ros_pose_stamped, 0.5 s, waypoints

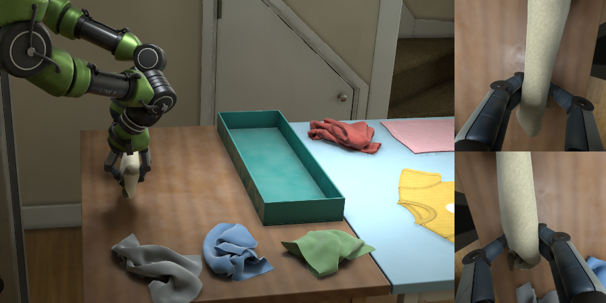R 215 -52 80, 13 24 -96, 99 -6 12, 13, tips 0 -32 145, 12 0 147, -12 -5 144. L 223 90 80, 12 -25 -96, -99 5 -13, 4, tips 0 25 144, 12 2 146, -12 6 144. Base. Camera 127 -1543 788, 18 90 -39, 98 -18 4
right_pose: {position: {x: 0.2147, y: -0.0520, z: 0.0798}, orientation: {x: -0.717, y: -0.683, z: -0.131, w: 0.041}}
right_gripper: {position: 0.0127}
right_thumb: {thumb_x: 0.0000, thumb_y: -0.0324, thumb_z: 0.1448}
right_index: {index_x: 0.0115, index_y: -0.0001, index_z: 0.1468}
right_middle: {middle_x: -0.0115, middle_y: -0.0052, middle_z: 0.1441}
left_pose: {position: {x: 0.2230, y: 0.0905, z: 0.0798}, orientation: {x: 0.675, y: -0.724, z: 0.132, w: 0.042}}
left_gripper: {position: 0.0039}
left_thumb: {thumb_x: 0.0000, thumb_y: 0.0246, thumb_z: 0.1439}
left_index: {index_x: 0.0115, index_y: 0.0016, index_z: 0.1457}
left_middle: {middle_x: -0.0115, middle_y: 0.0056, middle_z: 0.1438}
base: {forward: 0.0000, left: 0.0000, turn_left: 0.000}

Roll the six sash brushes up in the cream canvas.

right_pose: {position: {x: 0.2217, y: -0.0346, z: 0.0990}, orientation: {x: -0.712, y: -0.688, z: -0.138, w: 0.034}}
right_gripper: {position: 0.0004}
right_thumb: {thumb_x: 0.0000, thumb_y: -0.0254, thumb_z: 0.1428}
right_index: {index_x: 0.0115, index_y: -0.0077, index_z: 0.1429}
right_middle: {middle_x: -0.0115, middle_y: -0.0077, middle_z: 0.1422}
left_pose: {position: {x: 0.2284, y: 0.1086, z: 0.0989}, orientation: {x: 0.675, y: -0.724, z: 0.136, w: 0.040}}
left_gripper: {position: 0.0000}
left_thumb: {thumb_x: 0.0000, thumb_y: 0.0181, thumb_z: 0.1424}
left_index: {index_x: 0.0115, index_y: 0.0083, index_z: 0.1420}
left_middle: {middle_x: -0.0115, middle_y: 0.0086, middle_z: 0.1426}
base: {forward: 0.0002, left: 0.0000, turn_left: 0.000}
